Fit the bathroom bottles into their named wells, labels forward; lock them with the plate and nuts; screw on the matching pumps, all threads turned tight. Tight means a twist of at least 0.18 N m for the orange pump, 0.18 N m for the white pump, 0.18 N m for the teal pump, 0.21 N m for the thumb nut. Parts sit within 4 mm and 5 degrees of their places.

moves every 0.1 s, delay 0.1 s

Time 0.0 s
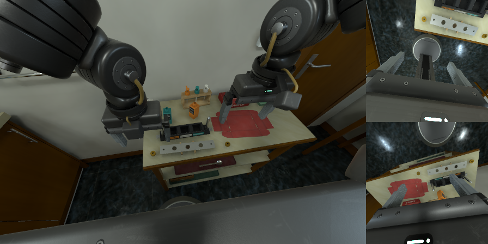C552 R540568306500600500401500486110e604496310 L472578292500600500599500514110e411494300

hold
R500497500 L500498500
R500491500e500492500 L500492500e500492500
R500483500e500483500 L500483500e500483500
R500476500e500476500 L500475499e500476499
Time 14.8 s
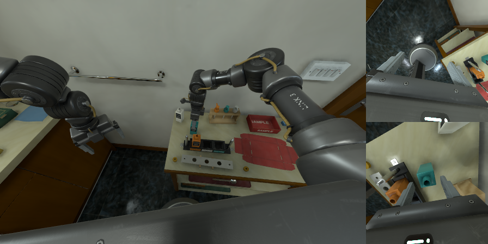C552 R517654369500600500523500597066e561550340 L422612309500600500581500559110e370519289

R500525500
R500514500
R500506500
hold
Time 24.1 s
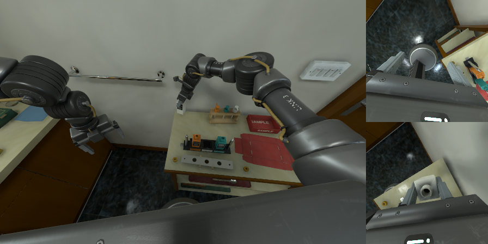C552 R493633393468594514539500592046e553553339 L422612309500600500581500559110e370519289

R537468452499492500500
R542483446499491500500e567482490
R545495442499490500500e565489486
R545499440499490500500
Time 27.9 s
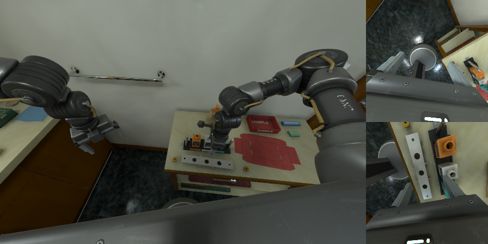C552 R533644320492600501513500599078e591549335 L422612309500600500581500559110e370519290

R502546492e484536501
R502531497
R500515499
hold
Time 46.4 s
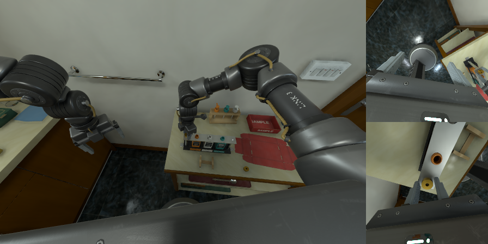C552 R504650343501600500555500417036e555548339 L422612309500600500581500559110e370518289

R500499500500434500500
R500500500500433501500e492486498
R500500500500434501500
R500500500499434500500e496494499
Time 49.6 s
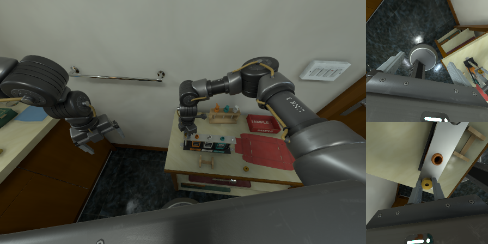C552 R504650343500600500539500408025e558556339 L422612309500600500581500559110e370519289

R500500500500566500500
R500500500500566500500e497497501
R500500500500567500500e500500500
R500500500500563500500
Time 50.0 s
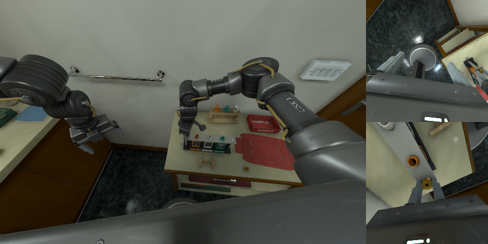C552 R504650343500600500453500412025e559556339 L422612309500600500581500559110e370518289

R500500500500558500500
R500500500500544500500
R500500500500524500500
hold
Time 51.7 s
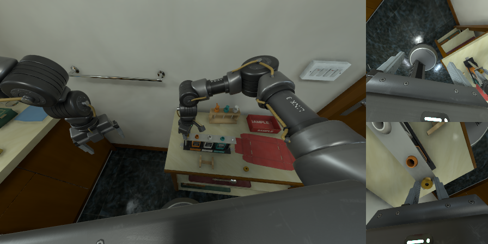C552 R504650343500600500466500406036e558555339 L422612309500600500581500559110e370518289

R500500500500434500500
R500500500500434500500e492485499
R501500500500434500500
R500499500500434500500
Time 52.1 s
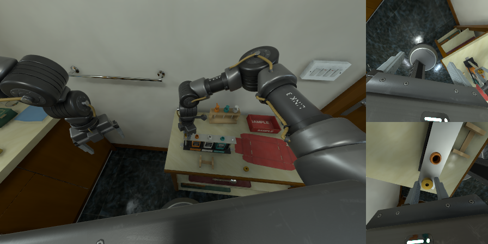C552 R503650343500600500552500415036e555549339 L422612309500600500581500559110e370518289

R500499499500434500500e490485498
R500500500500434500500
R500500500500434500500
R500500500500434500500e496493499
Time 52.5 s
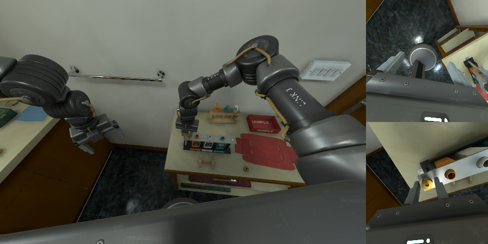C552 R504650343500600500599500487036e552543339 L422612309500600500581500559110e370518289

R500499500500434500500e500498500
R501500500499434500500e500499500
R501500500499434500500e500499500
R500500500500434500500e500499500
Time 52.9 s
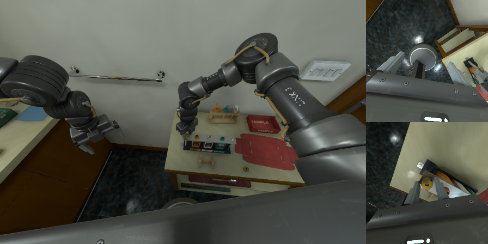C552 R504650343501600500572500570036e550541338 L422612309500600500581500559110e370519289

R499500500500434500500e503502501
R500500499500437500500
R500500500500443500500e501499500
R500500500500458500476e504503501
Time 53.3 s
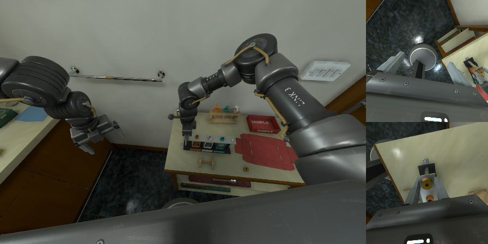C552 R504651343500600500493500600036e550542338 L422613309500600500581500559110e370519289

R500500500499478500500
hold
hold
hold
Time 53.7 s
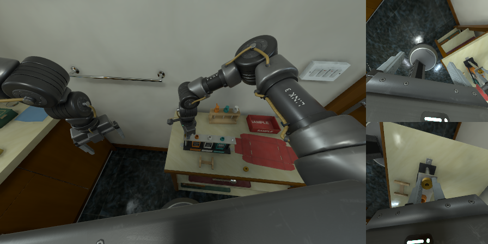C552 R503651343501600499465501594025e551543338 L422613309500600500581500559110e370519289

hold
R500500501501511500500
R500500501501530500500
R500500501501548500500
R500500501501559500500
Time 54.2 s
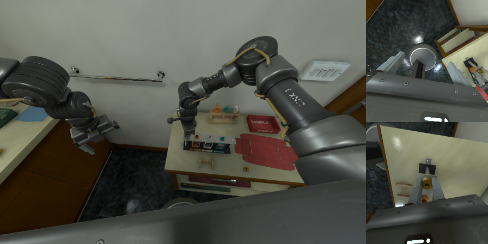C552 R504651343501600499481501598025e552544339 L422613309500600500581500559110e370519289

R500500501501565500500
R500500501501566500500e507514501 Le500500499
R500500501501566500500
R500500501501567500500
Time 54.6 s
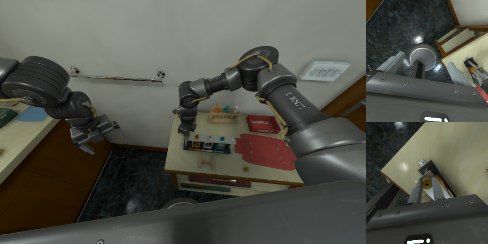C552 R504651343500600499559501581025e555549339 L422613309500600500581500559110e370519289

R500500501501567499500
R500500501501567499500e502513500
R500500501501566499500
R500500501501565499500e499503500
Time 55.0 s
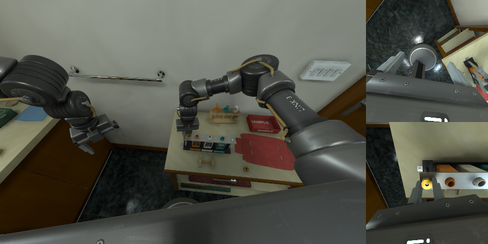C552 R503650343500600500600500503025e558555339 L422612309500600500581500559110e370518289

R500500501500565500500e501502500
R500500501500567500500e497498501
R500500501500567499500e498500500
R500500501500567499500e497499500
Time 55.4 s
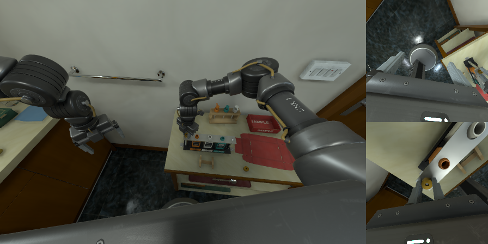C552 R504650343500600500565500424025e559556339 L422612309500600500581500559110e370518289

R500500501500566499500e498500500
R500500501500566500500e500498500
R500500501500566500500e500497500
R500501501500567500500
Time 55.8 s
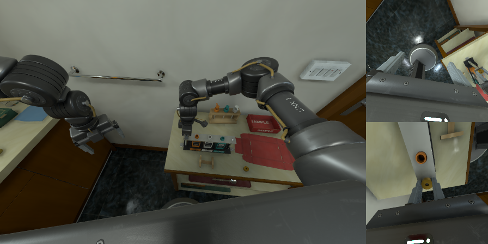C552 R504650343500600500481500402025e558556339 L422612309500600500581500559110e370518289

R500500501500563500500
R500500501500558499500e501506499
R500500501500543499500e497496500
R500500501500523500500
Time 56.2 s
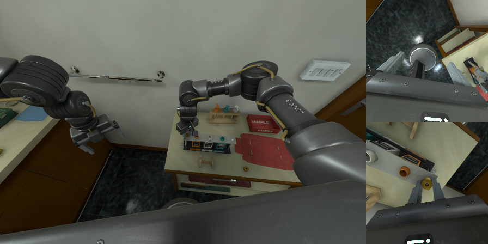C552 R503651343500600500413500450025e559559339 L422612309500600500581500559110e370519289

hold
hold
hold
R500500500500500500500
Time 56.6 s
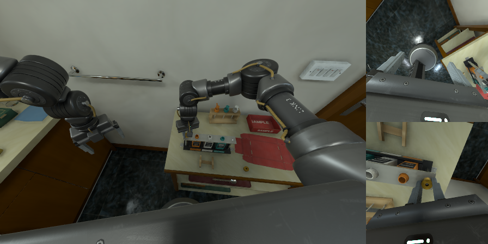C552 R504650343500600500405500469025e559557339 L422612309500600500581500559110e370518289

hold
hold
hold
R500500500500500500511
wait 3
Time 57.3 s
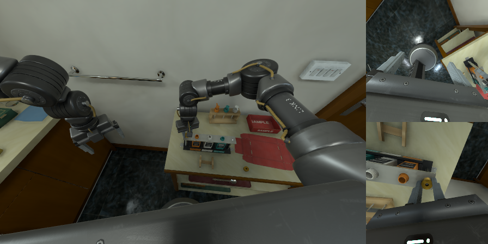C552 R504650343500600500405500469027e559557339 L422612309500600500581500559110e370518289

R500500500500498500500
R500500500500484500500
R500500500500466500500
R500500500500450500500
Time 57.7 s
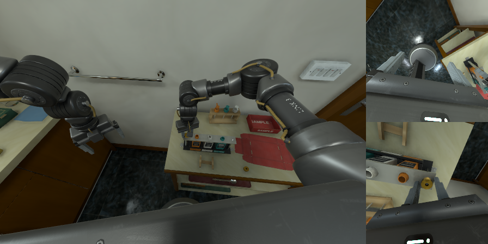C552 R503650343500600500407500462036e559557339 L422612309500600500581500559110e370518289

R500500500500440500500e494486500 Le500500500
R500500500500436500500
R500499500500433500500
R500500499500433500500e494485500
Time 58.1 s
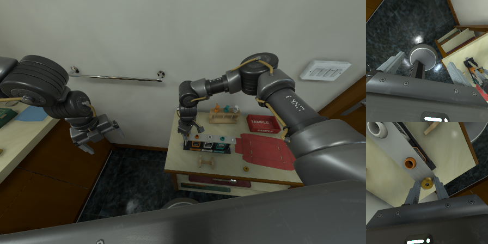C552 R503650343500600500458500409036e557552339 L422612309500600500581500559110e370518289

R500500500500434500500
R500500500500434500500e492483499
R500499500500434500500
R500499500500434500500
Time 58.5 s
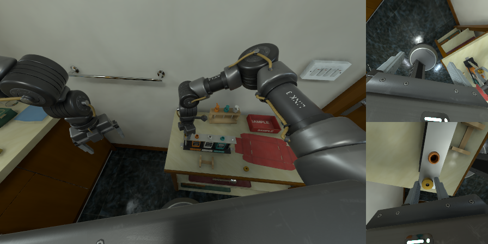C552 R503650343500600500545500411036e554547339 L422612309500600500581500559110e370518289

R500500500499434500500e492484498
R500500500499433500500e495492499
R500500500500434500500
R501500500500434500500e501500500
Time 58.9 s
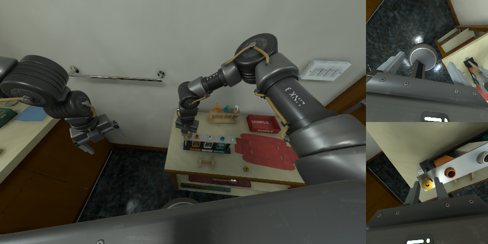C552 R503650343500600500598499479036e550542338 L422612309500600500581500559110e370518289

R501500500500434500500
R500500499500434500500e501500500
R500499500500434501500e501499500
R500500499499434500500e503503501
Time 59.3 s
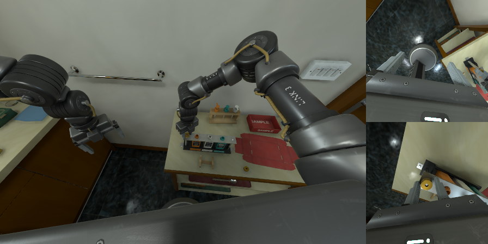C552 R504650343501600500577499564036e550540338 L422612309500600500581500559110e370518289

R501500500499434500500e503504501
R500500500500439500500
R500500501500446500476
R500499500500464500500
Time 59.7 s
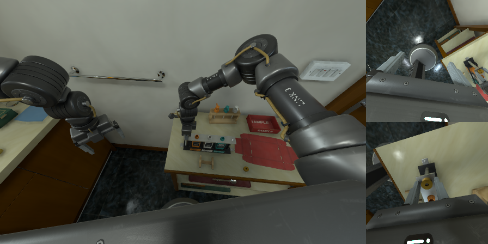C552 R504651343500600500500500600036e551542338 L422613309500600500581500559110e370519289

R500500499500483500500
hold
R500500501500501500500
R500500501500515500500
